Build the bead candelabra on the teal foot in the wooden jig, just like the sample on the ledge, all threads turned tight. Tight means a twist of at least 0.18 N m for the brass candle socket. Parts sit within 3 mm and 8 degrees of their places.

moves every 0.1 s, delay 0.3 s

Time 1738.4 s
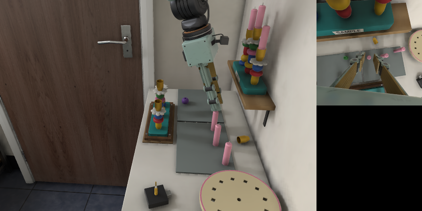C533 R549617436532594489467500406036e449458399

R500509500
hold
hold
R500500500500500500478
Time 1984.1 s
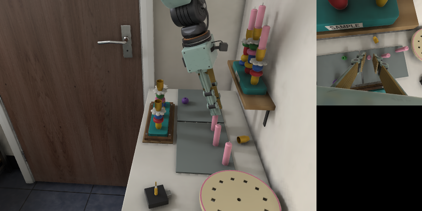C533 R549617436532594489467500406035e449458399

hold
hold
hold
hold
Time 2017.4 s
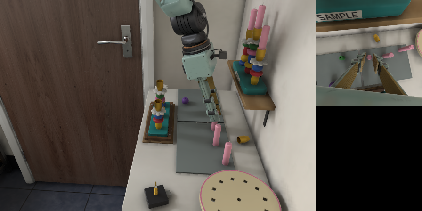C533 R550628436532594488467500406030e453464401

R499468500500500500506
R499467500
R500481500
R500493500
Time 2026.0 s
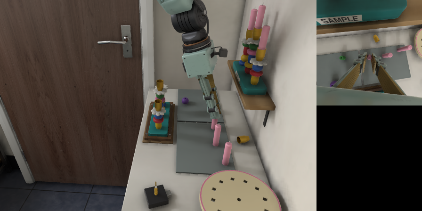C533 R550627436532594488467500406018e453464401

R500500500500500500511
hold
hold
hold
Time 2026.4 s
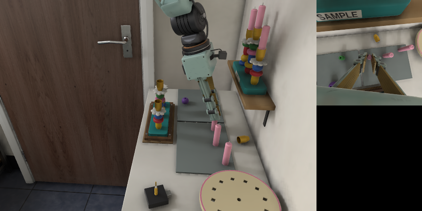C533 R550628436532594488467500406019e453464401

hold
hold
hold
hold
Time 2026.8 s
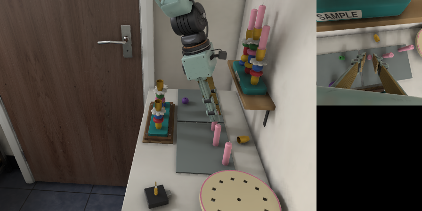C533 R550628436532594488467500406030e453464401

hold
hold
hold
R500483500
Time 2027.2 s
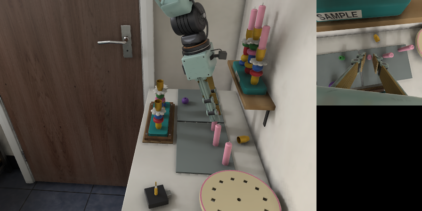C533 R550628436532594488467500406030e453464401

R500468500500500500506
R499467500
R500481501
R500493500
hold
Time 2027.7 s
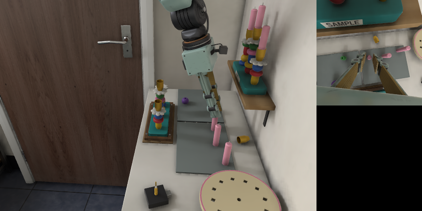C533 R549619436533594489467500406030e449457399

hold
hold
hold
hold
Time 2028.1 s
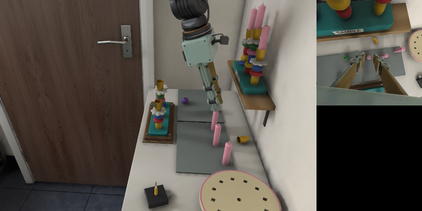C533 R549616436532594489467500406036e449456399

R500515500
R500529500
R501533500
R500523500
R500510500
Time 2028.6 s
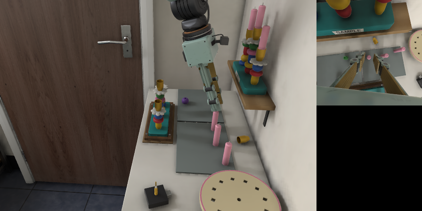C533 R549620436532594488467500406036e451460400

R500504500
hold
R500500500501500500478
hold
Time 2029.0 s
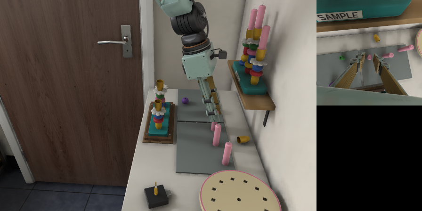C533 R550628436532594488467500406036e453464401

hold
hold
hold
hold
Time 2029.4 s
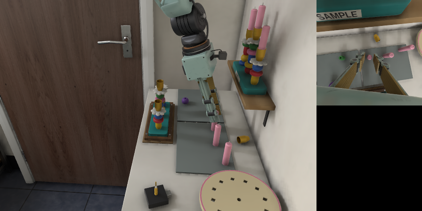C533 R550628436532594489467500406031e453464401

hold
R500500500499500500493
R500500500499500500504
hold
hold
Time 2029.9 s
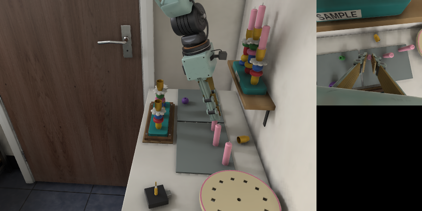C533 R550628436532594489467500406019e453464401

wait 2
R500491500
R500484500
R499490500
R500504500
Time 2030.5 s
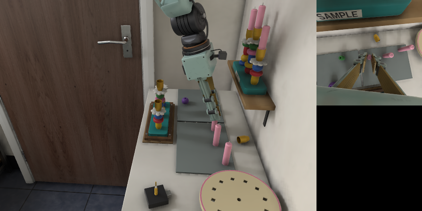C533 R550628436532594488467500406019e452463401

R501512500500500500500
R500510500
R500506500
hold
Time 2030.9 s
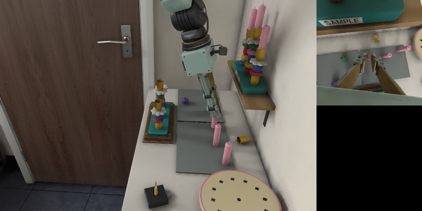C533 R550626436532594488467499406019e452463401

hold
hold
R500501500500500500511
hold
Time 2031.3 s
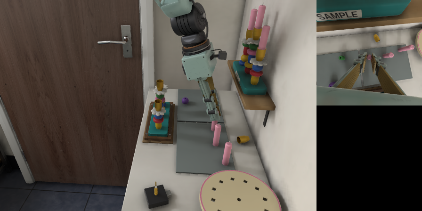C533 R550628436532594489467500406019e453464401

hold
hold
hold
hold
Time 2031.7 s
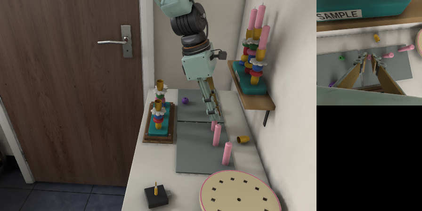C533 R550628436532594489467500406030e453464401

hold
hold
hold
hold
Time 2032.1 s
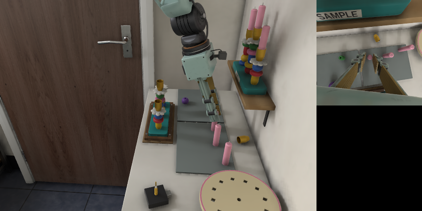C533 R550628436532594489467500406030e453464401

hold
hold
hold
hold
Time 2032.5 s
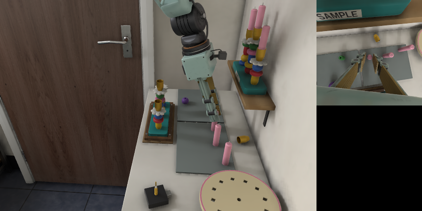C533 R550628436532594489467500406030e453464401

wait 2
R500482500
R500467500500500500506
R499466500
R500481501
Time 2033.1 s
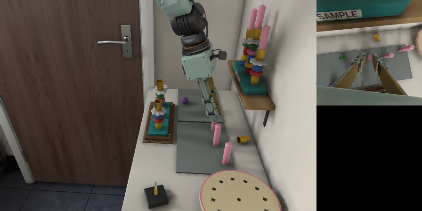C533 R550626436532594489467500406030e452462401

R500493500
hold
hold
hold
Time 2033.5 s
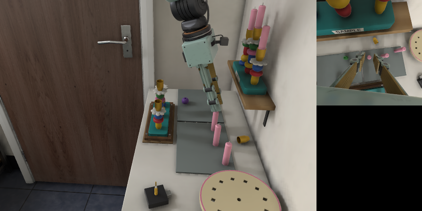C533 R549616436532594489467500406036e449456399

hold
hold
R500515500
R500530500
R501533500
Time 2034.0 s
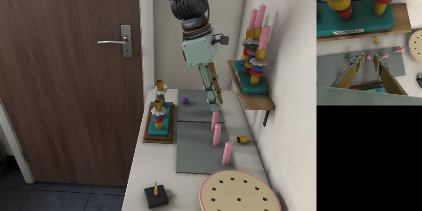C533 R549616436532594489467500406036e449456399

R500523499
R500510500
hold
hold
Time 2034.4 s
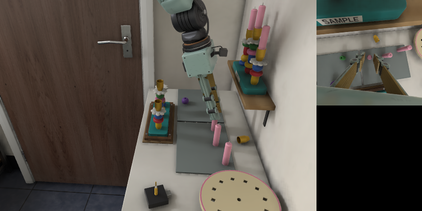C533 R550627436532594488467500406036e453463401

R500499500500500500478
hold
hold
hold
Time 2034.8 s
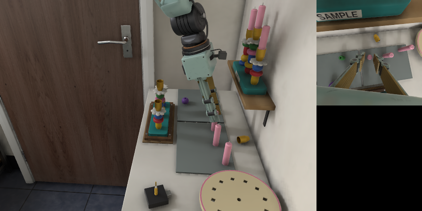C533 R550628436532594489467500406036e453464401

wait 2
R500500499500500500493
R500500500500500500504
R500500500
hold
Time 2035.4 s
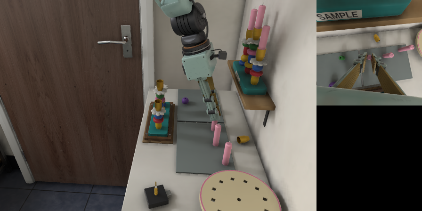C533 R550628436532594488467500406019e453464401

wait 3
R500491500
R500484500
R499490500
R500504500
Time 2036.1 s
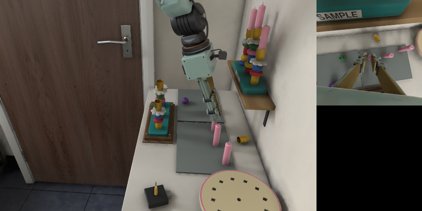C533 R550628436532594488467500406019e452463401

R501512500
R500510501
R500506501
hold
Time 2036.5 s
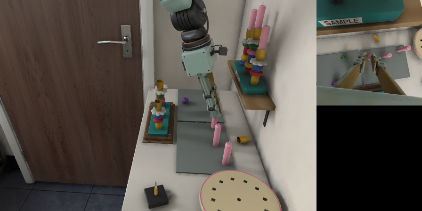C533 R550626436532594488467500406019e452463401

hold
hold
R500500500500500500511
R500500500
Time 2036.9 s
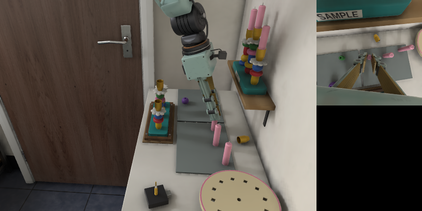C533 R550628436532594488467500406019e453464401

hold
hold
hold
hold
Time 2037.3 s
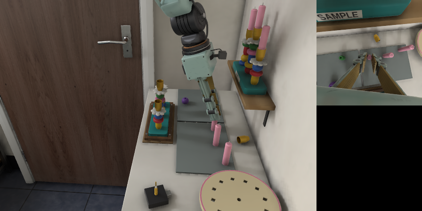C533 R550628436532594488467500406030e453464401

hold
hold
R500483500
R500468500500500500506
R499467500
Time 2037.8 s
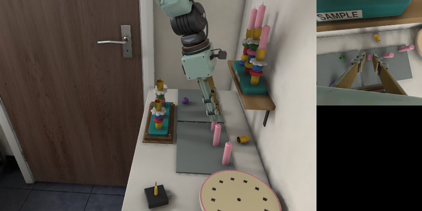C533 R550628436532594488467500406030e453464401

R500481500
R500493499
hold
hold
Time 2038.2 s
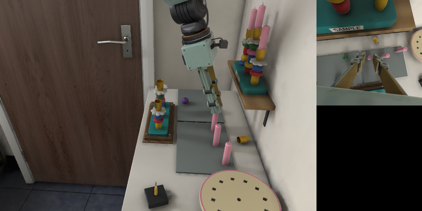C533 R549617436533594489467500406036e449457399

hold
hold
hold
R500515501
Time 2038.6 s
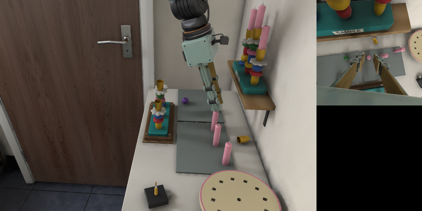C533 R549616436532594488467500406036e449456399

R500530501
R501533500
R500522499
R500509500
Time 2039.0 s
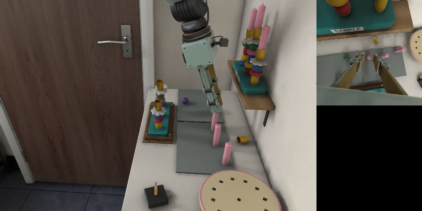C533 R549622436532594488467500406036e451460400

hold
hold
R499500500500500500478
hold
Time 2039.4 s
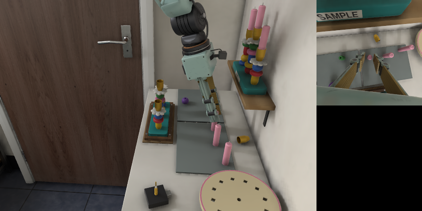C533 R550628436532594488467500406036e453464401

hold
hold
hold
hold
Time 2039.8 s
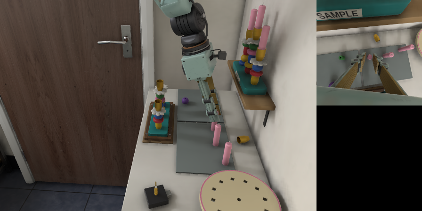C533 R549628436532594488467500406019e453464402

R500500500500500500493
R500500500500500500504
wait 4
R500491500
R500484500
R500490500
R500504500
